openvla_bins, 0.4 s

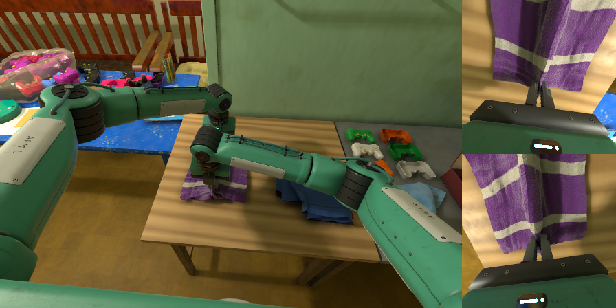R -59 100 713, 0 60 80, 100 6 -5, 9. L -40 -36 830, 0 65 76, -100 -6 5, 8. Base. Head 5 49. Camera 1437, 0 -66 -75

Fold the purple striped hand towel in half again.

125 115 100 128 128 128 10 125 114 101 128 128 128 11 128 128 128 128 128
